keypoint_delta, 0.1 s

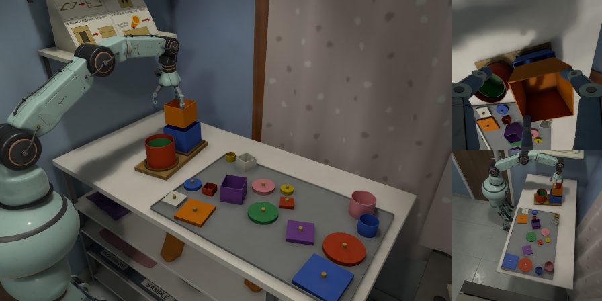R -248 622 1478, -2 100 0, 96 2 28, 123, tips 0 -71 147, 59 35 147, -59 35 147. Base. Camera 862, -1 51 86, 100 2 0

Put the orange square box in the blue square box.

R500505500482500495518500505i545509477m456509478 B500500500
